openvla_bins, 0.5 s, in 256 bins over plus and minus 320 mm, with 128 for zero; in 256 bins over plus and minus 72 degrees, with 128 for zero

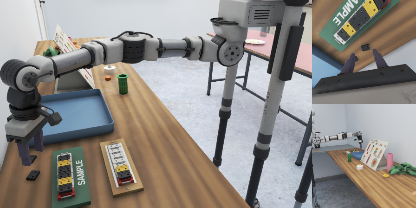R -329 133 686, -9 89 45, -13 44 -89, 51. Base. Camera 501, 0 -90 -44

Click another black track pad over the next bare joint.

124 134 131 128 123 126 119 128 128 128
